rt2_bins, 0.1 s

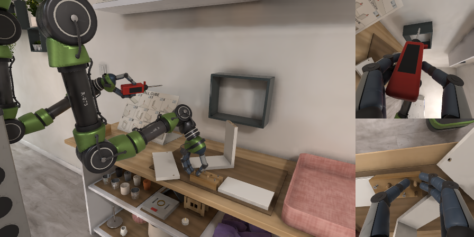R 446 -398 836, 1 0 -100, 1 100 0, 18, tips 0 -18 146, 12 17 146, -12 17 147. L 512 -3 1129, 66 -73 -20, -3 -28 96, 35, tips 0 19 141, 12 -33 148, -12 -32 148. Base. Camera -253 -790 1314, 79 54 -30, 57 -82 1

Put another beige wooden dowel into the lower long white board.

0 128 128 128 128 128 128 238 128 128 128 128 128 128 128 128 128 128 128 128 128 128 128 215 128 128 128 128 128 128 128 128 128 128 128 128
